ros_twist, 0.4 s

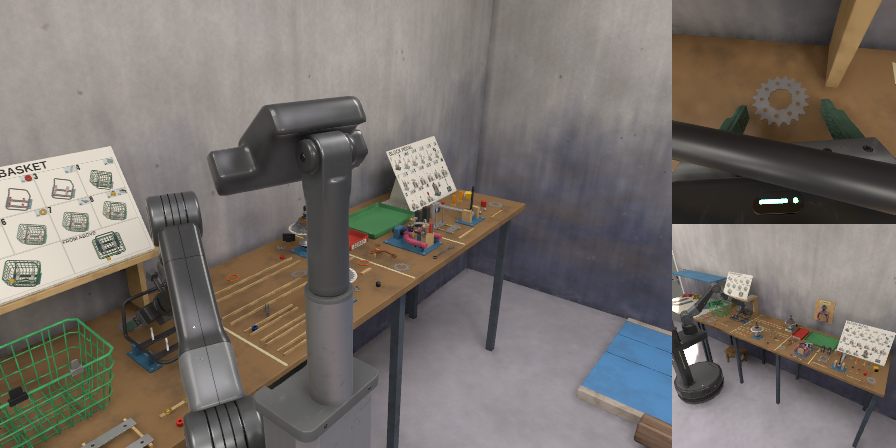R 750 -215 23, 78 21 -59, 25 -97 -1, 90. Base. Camera -477 346 812, 60 -70 -38, -76 -65 -1

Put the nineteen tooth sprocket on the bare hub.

twist: {linear: {x: 0.006, y: 0.004, z: 0.001}, angular: {x: 0.00, y: -0.03, z: -0.04}}
gripper: {position: 0.090}
cmd_vel: {linear: {x: 0.000, y: 0.000}, angular: {z: 0.000}}
